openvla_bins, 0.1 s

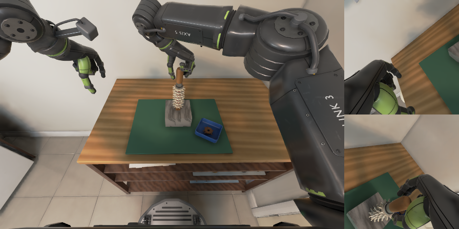R 30 -159 506, 0 66 75, 91 -31 27, 38, tips 14 20 124, 24 73 125, 7 73 125, -10 40 63, -22 39 57. L -240 -107 413, -1 66 75, 0 75 -66, 47, tips 15 -4 123, 15 -89 124, 6 -44 74, -10 -41 66, -22 -39 60. Base. Head 0 49. Camera 1348, 0 -66 -75

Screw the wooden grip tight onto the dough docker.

128 127 128 128 112 109 99 128 128 128 128 128 128 128 128 128 128 128 129 128 128 128 128 128 128 128 128 128 124 128 128 128 128 128 128 128 128 128 128 128 128 128 128 128 128 128 128 128 128
